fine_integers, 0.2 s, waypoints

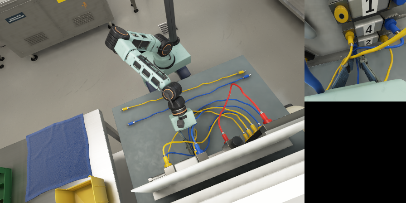R 660 -170 80, 76 -11 -64, -13 -99 1, 13. Camera 803 -270 934, -47 5 -88, 45 87 -19
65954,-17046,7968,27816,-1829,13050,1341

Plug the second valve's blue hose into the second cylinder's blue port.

67846,-17321,7968,27808,-1864,13082,34
